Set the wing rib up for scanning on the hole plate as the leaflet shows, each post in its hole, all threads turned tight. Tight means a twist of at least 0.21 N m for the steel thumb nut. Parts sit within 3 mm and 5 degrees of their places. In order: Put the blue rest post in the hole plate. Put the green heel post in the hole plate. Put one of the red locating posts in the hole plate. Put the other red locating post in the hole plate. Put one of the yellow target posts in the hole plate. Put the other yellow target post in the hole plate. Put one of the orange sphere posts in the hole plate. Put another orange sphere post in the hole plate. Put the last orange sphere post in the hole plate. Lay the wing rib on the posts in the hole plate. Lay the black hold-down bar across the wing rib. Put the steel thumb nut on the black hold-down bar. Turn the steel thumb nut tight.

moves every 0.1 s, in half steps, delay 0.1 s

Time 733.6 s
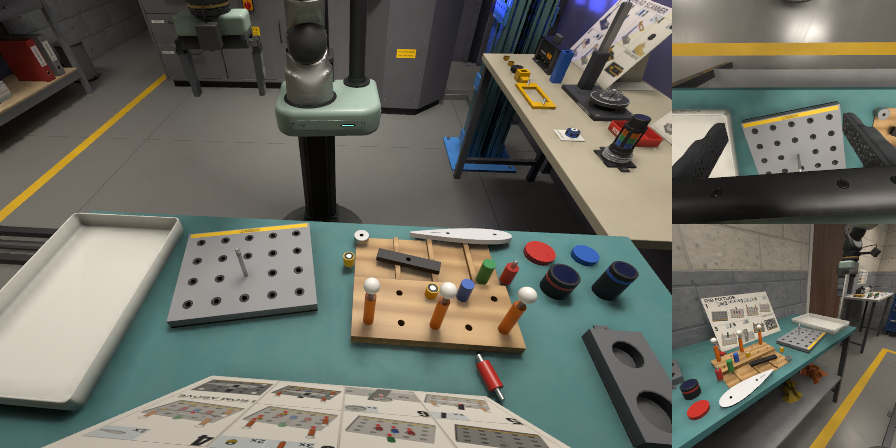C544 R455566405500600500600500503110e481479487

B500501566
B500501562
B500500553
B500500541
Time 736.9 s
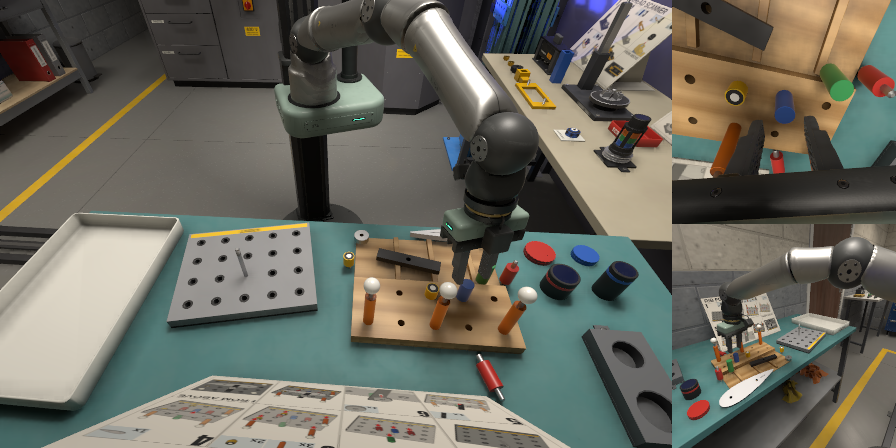C544 R558616336504599484597500523038e527540429

hold
R500504500
R501518498
R501534498
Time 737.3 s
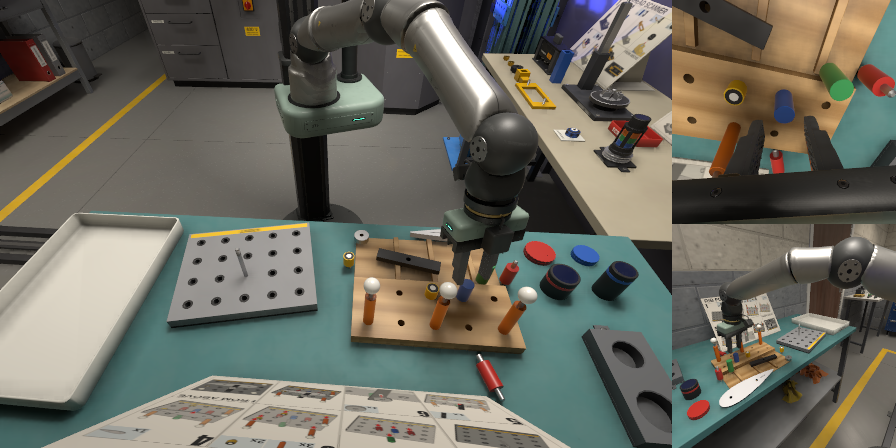C544 R558616336504598483597500523038e527540429

R501538498
R500534500
R500524500
R500516500
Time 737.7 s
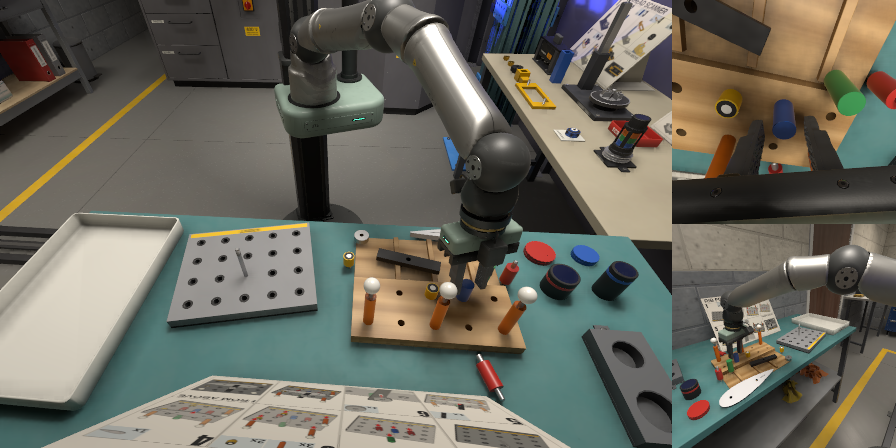C544 R558623335504599483597500523038e527543428

R500508500
R500504500
hold
hold
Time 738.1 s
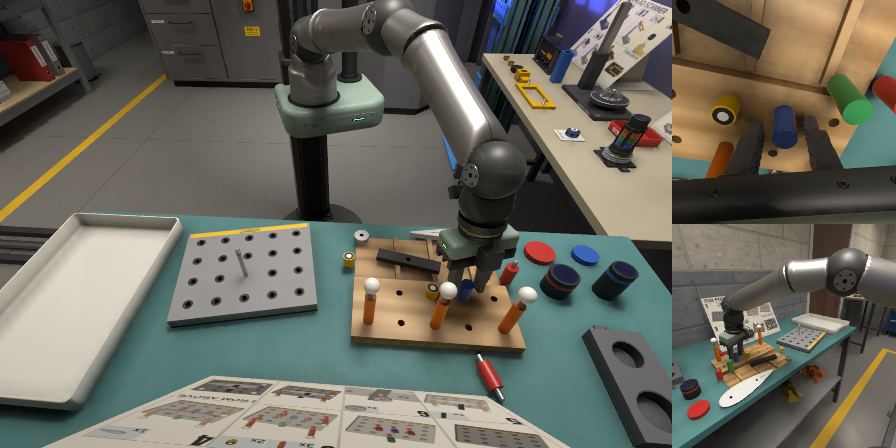C544 R558626335504598483597500523038e527544428

R500500500499500502462
hold
hold
hold
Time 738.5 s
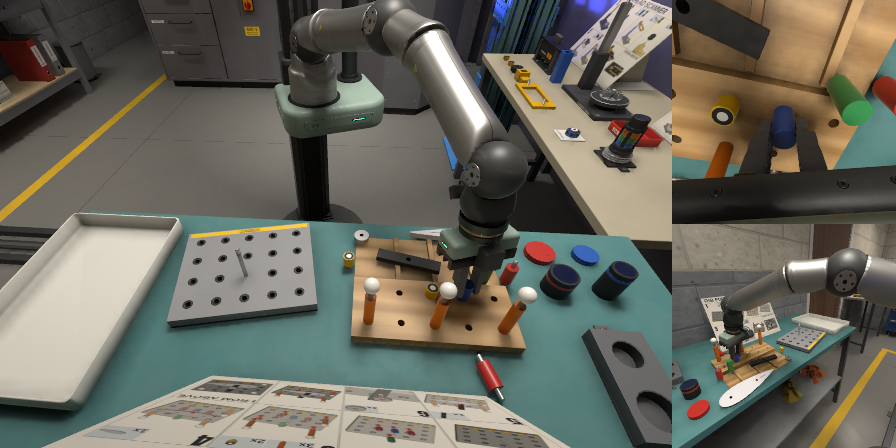C544 R558626335503598483597501523020e528545428

R500498500
R500488500
R500472500
R495454503
R484440505e498462514
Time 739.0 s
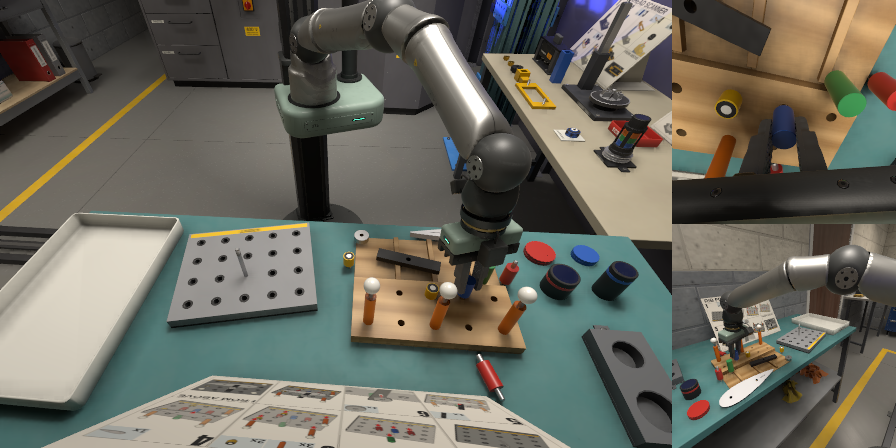C544 R558622335503598483597501523020e527543429

R452436512500502500500
R421444519
R396458524500502500500
R388474528500502500500
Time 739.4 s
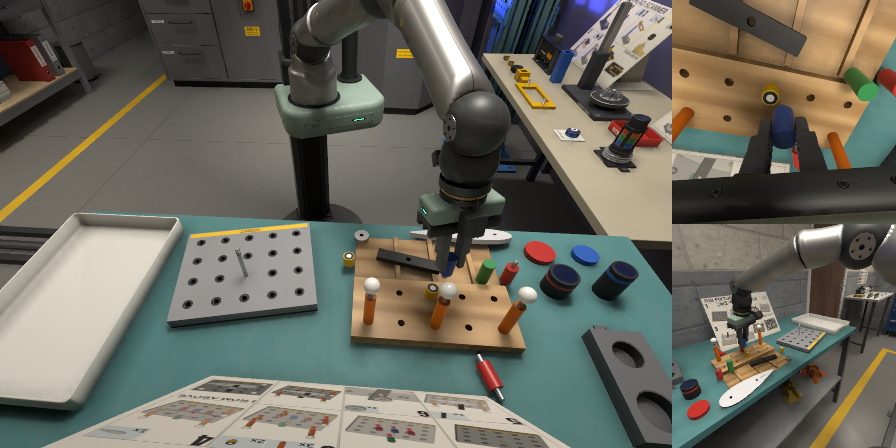C544 R548610338503598483597500522020e524530433

R388484529502502501500
R386490529502502501500
R384496528
R386498529500504500500
